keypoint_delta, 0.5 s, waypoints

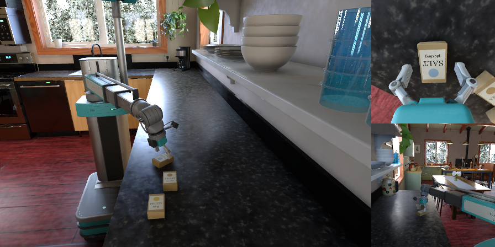R -96 465 797, 18 97 18, 70 1 -71, 70. Camera 1418, 0 38 93, 100 1 0

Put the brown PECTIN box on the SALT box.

R512496311456489505504489589
